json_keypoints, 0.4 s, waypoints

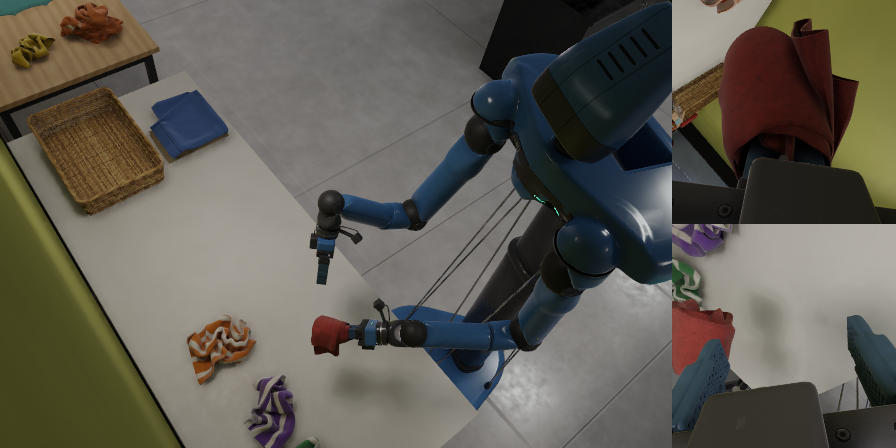R 540 -119 1095, 18 43 -89, -30 -83 -46, 94. L 550 58 1050, 89 -38 -25, 43 54 72, 9. Base. Camera 845 631 2554, -22 -51 -83, -95 29 8
{"right": {"points": [518.0, -170.2, 1201.7, 557.4, -71.5, 1121.9, 522.7, -166.4, 1069.0]}, "left": {"points": [443.1, 103.5, 1080.6, 556.4, 65.9, 1061.0, 543.7, 50.1, 1039.8]}, "base": [0.0, 0.0, 0.000]}

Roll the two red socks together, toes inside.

{"right": {"points": [545.3, -119.6, 1203.1, 578.8, -14.7, 1128.8, 535.6, -103.3, 1071.6]}, "left": {"points": [443.4, 103.7, 1080.5, 554.6, 63.5, 1057.5, 545.9, 52.8, 1043.0]}, "base": [-0.1, -0.1, 0.000]}
